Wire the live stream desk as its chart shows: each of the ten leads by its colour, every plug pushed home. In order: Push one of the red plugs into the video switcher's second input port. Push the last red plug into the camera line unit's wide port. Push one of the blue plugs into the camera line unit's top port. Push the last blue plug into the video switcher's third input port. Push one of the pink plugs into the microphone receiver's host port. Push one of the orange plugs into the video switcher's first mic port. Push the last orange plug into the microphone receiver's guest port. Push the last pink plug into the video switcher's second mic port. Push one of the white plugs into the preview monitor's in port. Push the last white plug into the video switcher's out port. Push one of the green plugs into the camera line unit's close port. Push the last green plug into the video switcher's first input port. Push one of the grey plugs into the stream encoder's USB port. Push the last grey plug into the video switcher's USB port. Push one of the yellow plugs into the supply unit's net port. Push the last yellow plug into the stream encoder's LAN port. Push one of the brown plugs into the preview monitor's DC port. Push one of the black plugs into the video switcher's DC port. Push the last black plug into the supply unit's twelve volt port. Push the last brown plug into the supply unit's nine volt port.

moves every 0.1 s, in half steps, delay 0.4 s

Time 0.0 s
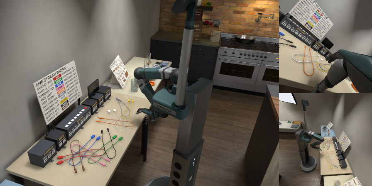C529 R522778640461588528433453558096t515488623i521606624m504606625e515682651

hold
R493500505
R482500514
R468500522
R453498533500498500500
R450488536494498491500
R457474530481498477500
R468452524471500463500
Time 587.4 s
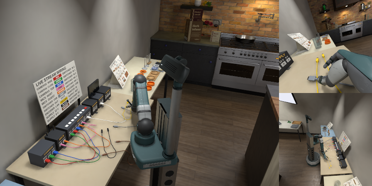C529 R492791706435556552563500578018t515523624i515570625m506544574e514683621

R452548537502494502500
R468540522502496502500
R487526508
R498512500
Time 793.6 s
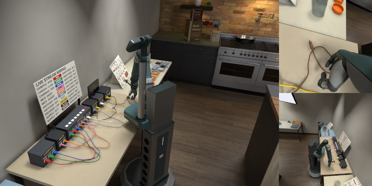C529 R493795741451581467560558554011t517529606i518566608m506544574e519658698

R520510500502508500500
R530504498500510500500
R536502499500512500500
R541502502500514500500
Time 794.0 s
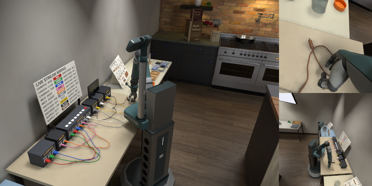C529 R493802742451581467561558554011t517529606i518565608m506544574e516662706

R540502505500514500500i499504502
R538502507498514500500i499505502
R539502511498514500500
R537502515498514500500
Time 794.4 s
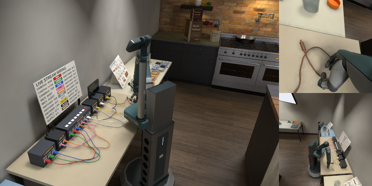C529 R500802743449581472565558550009t517529606i518562607m506544574e519662707

R535504516498512500500i498505502
R536504518500512500500i498505502
R532504518500512500500i498506502
R528504521500512500500
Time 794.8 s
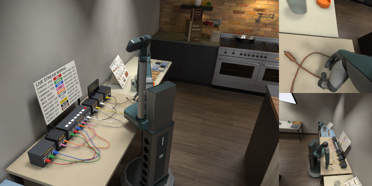C529 R508802745446581477569558543010t517529606i518563607m506544574e524662707

R524504522498510500500i498507502
R521504523498508500500
R519504523500506500500
R518502521500506500500i498507502
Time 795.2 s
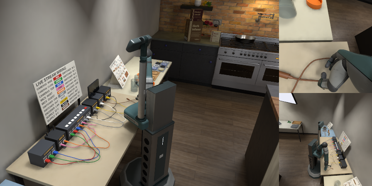C529 R515802749444581482573558536010t517529606i518563607m506544574e527662709

R512496518
R504488509i498507502
R492474500498498500500
R482462491500496500500i499502500
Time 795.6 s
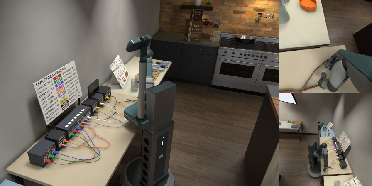C529 R520802754443581485575558532010t517529606i518564607m506544574e530663711

R473454487500492500500i500497499
R470450483500490500500i501495498
R473458487500492500500i501495498
R482472491500494500500
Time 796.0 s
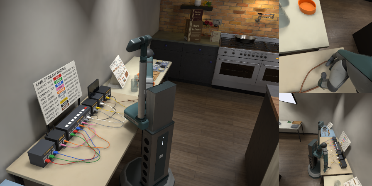C529 R520798756443581485575558532014t517529606i516571610m506544574e531662709

R491486496i500498500
R496496499
hold
hold
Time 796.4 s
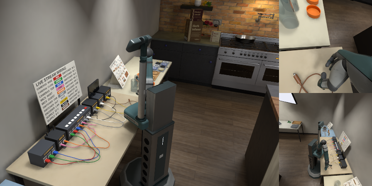C529 R514789752444581482573558536012t517529606i517567608m506544574e529657699

R482502501498494500500
R462504501498488500500
R438506504496480499500
R421508504496476499500
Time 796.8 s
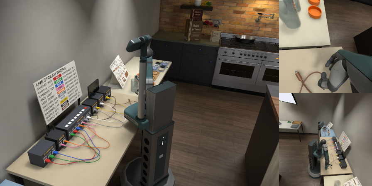C529 R513788752444581481572558537011t517529606i517566608m506544574e529656697

R411510504496474499500
R409510505498474498500
R415512504498478498500
R425518502498482498500
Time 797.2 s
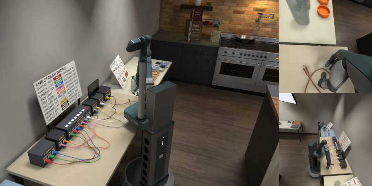C529 R504789752447581473568559543011t517529606i517566608m506544574e525657699

R442528503500486500500
R460534501500490500500
R476536500500494500500
R488534500
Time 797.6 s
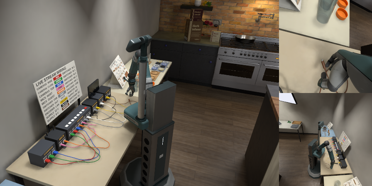C529 R485791753454580462560560553011t517529606i517566608m506544574e516661704

R500526500
R510518498
R519510494500504500500
R525504491500506500500
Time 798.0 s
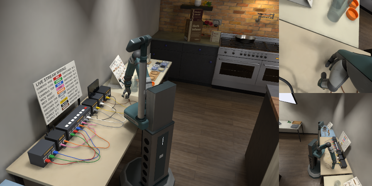C529 R478798753457580459556560557011t517529606i517566608m506544574e510666709

R530502488500508500500
R536502487500508500500
R536502487500508500500
R536502487500508500500
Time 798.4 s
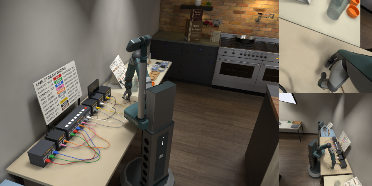C529 R480802752456580460557560556010t517529606i518564608m506544574e509668712

R534502486500508500500i500502500
R534502484498508500500
R533502480498508498500
R532502478498508500500i499502501
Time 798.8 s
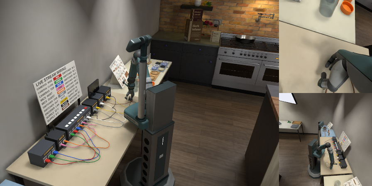C529 R487802750454580463560560553010t517529606i518564607m506544574e513666711

R532502478500508500500i499503501
R530502476500508500500i499503502
R530502474498508500500
R527502472498506498500
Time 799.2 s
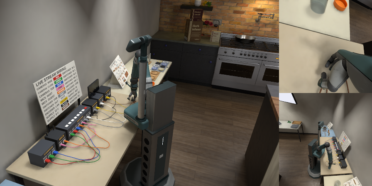C529 R494802746452580465563560550010t517529606i518564607m506544574e516664709

R525502471498506500500i499503501
R523502469498506500500
R519500472
R512494479500504500500
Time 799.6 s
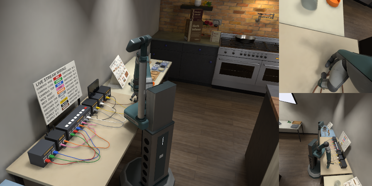C529 R500802742450580468566560546010t517529606i518565608m506544574e519662707

R505482493500502500500
R497472505i500499500
R493462520i500498499
R492456532
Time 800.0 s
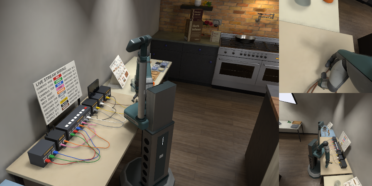C529 R505801736449580469567560544011t517529606i517566608m506544574e522660704

R493452538
R493454540i500499500
R494462534
R494474523
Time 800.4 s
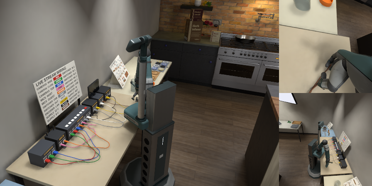C529 R504795738449580470567560544011t517529606i517566608m506544574e523658699

R496486513
hold
hold
hold
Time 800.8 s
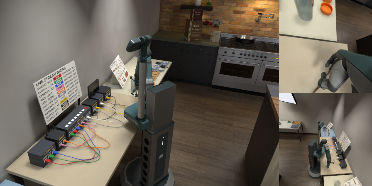C529 R503786746449580470567560544011t517529606i517566608m506544574e525656695

hold
B500500502
B500500510
B500500526
R500500498 B500500543
B500500556
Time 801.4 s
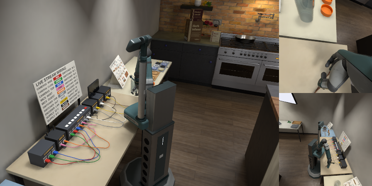C529 R502785747449580470567560544011t517529606i517566608m506544574e525656694

R498500498 B500500563
B500500563
B500500556
B500500544
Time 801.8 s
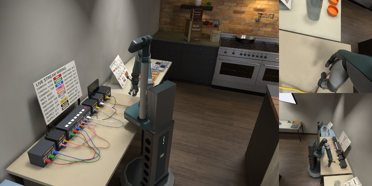C529 R494785743452580465563560550011t517529606i517566608m506544574e522656693

B500500528
R502500502 B499500512
B494500509
B484500519
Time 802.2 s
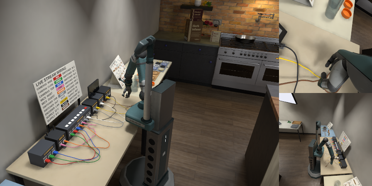C529 R479785733459580457553560560011t517529606i517566608m506544574e515656689

B474499533
B465499545
B457498555
R500500500 B451497564
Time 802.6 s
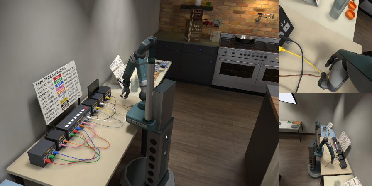C529 R476785729461580455550560563011t517529606i517566608m506544574e514656686

R500498498 B447496571
B443496574
B442496574
B442496574
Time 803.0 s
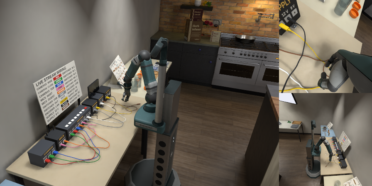C529 R481785711468580450541560569011t517529606i517566608m506544574e523656676

B444496571
B448497566
B454497559
B461498551
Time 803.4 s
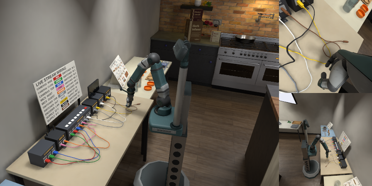C529 R492784685480580444524560577011t517529606i517566608m506544574e540656661

B469498539
R498502502 B479499527
B489499513
R496502503
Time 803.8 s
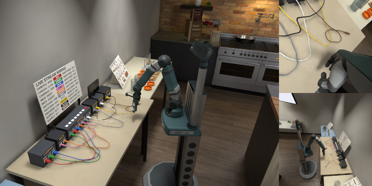C529 R506784665491580441508560580011t517529606i517566608m506544574e559656650

hold
hold
hold
R498496513499484496500t500497500i500502499 B500500500
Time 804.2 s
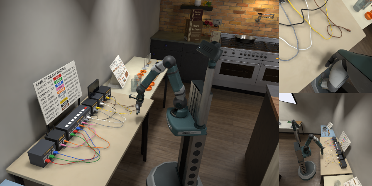C529 R512785659495580441503560580011t517529606i517566608m506544574e568656647

R495492527497466493500
R490488547494444489500i500502500
R488486557490426488500
R487488563486416488500
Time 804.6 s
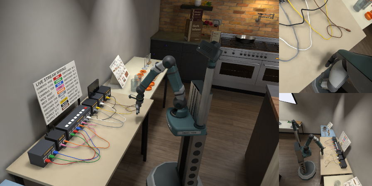C529 R512785660496580440502560580011t517529606i517566608m506544574e568656647

R487492563482414489500
R489496561480412492500
R489498561477410494500
R491500561473410495500
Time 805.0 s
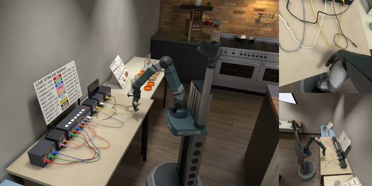C529 R511782670530576442472565571015t517526606i517568608m506544574e563659653

R493500558469410496500
R495502558467410500500
R497502558464410503500
R497502560462412503500
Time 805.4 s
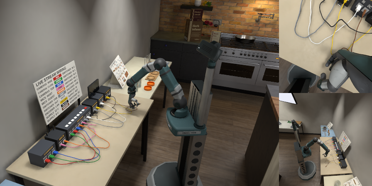C529 R510780685567565464442576529015t517526606i517568608m506544574e553666662

R497502560458414506500
R499502559457416508500
R499502559456418512500
R499504559454420515500
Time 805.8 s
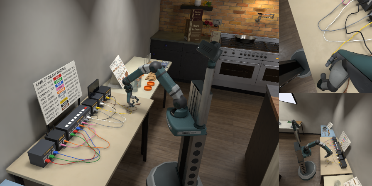C529 R510780700580560499443575468015t517526606i517568608m506544574e545676670

R499506561450422515500
R499510561448426518500
R499516561447428522500
R498520557449436524500
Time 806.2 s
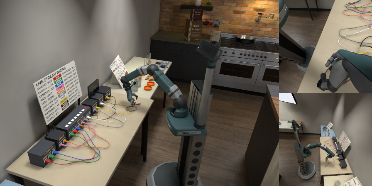C529 R510781714567570524474553419015t517526606i517568608m506544574e541685678

R499526549453444523500
R498528531468464516500
R496526513485482509500
R496514501
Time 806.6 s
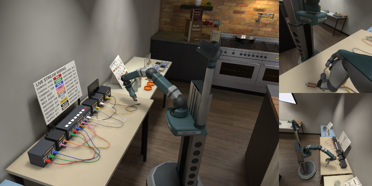C529 R510784729540589523519516403015t517526606i517568608m506544574e540697687

R498504498
R498500498500500500500
hold
hold
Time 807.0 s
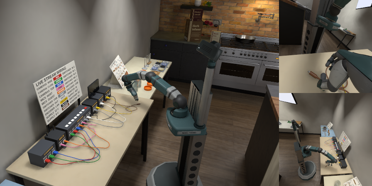C529 R509790734527596512540500408015t517526606i517568608m506544574e539708694

R509524504500502500500
R518550509
R523566512500504502500
R523566512500504502500
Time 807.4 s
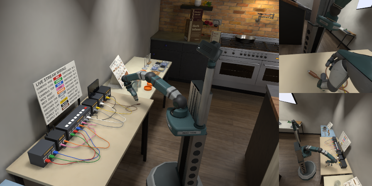C529 R509790734527596512540500408015t517526606i517568608m506544574e539709694

R516550507
R507530503500502500500
hold
hold
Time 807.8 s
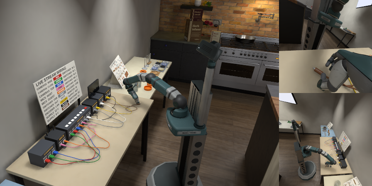C529 R513801736526596511538500407015t517526606i517568608m506544574e539713696

R500502500t500505500i500495500
hold
hold
Ri500495500
Ri500495500
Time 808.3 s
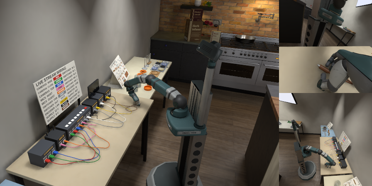C529 R514806737526596511537500407015t517526606i517568608m506544574e540717698

Rt500502500
Rt500503500i500495500
Rt500503500i500495500
Rt500503500
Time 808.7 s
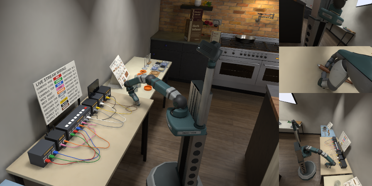C529 R514806737526596511537500407008t517530606i518563608m506544574e540717698

Rt500501499i500498499
Rt501507497i501493496m500500498
Rt502512493i503489492m500500497
Rt502513493i503488492
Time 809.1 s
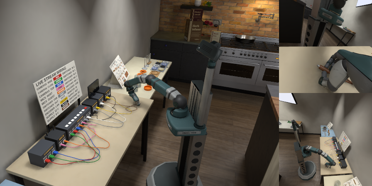C529 R514806737526596511537500407003t517533606i518558608m506544574e540717698

Rt501510496i501490495m500500497
Rt501505498i498494498m501500497
Rm501500497
Rm500500497
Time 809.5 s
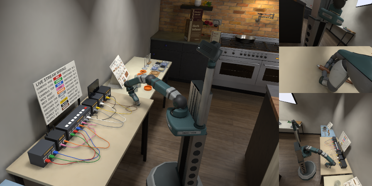C529 R514807737526596511537500407001t518534605i519557607m506544572e540717698

Rm500500497
R500500500t501507497i502492496m500500497
R500488500t501509496i502491495m500500497
R500472500t500505498i501494497m500500497
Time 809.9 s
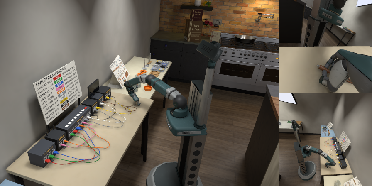C529 R514807737526596511537500407001t518535606i519557607m507544569e540717698

R500454500504504499500m500501498
R498442500509510496500m500501498
R494442501522526490500t501506497
R490448502534544484500i501493497
